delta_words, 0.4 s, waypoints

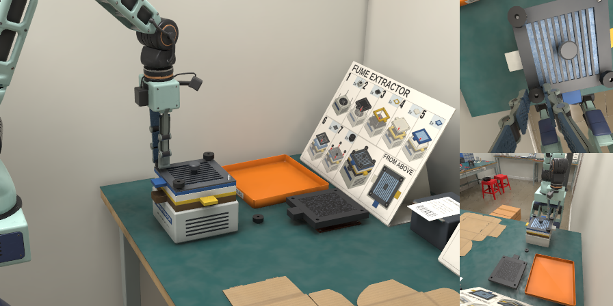R -147 651 1546, 0 100 0, 44 0 -90, 25. Base. Camera 806, 0 38 92, 100 -1 0

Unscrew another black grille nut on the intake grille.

R down 1 cw 29 open 15 B500500500
